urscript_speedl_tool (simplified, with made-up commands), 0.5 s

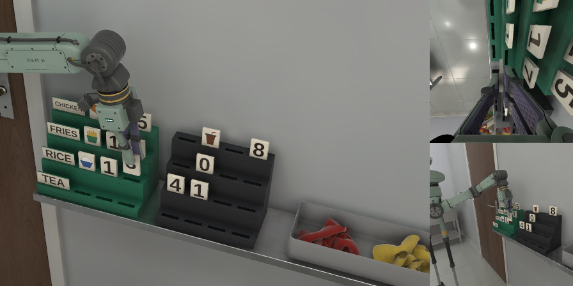R -128 855 1086, 18 98 1, 30 -6 95, 6. Camera 1782, 3 60 80, 100 -6 0

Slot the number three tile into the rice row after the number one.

speedl(in_tool([0.020, 0.028, 0.046, 0.00, -0.01, 0.00]), a=5)
rq_move(255)
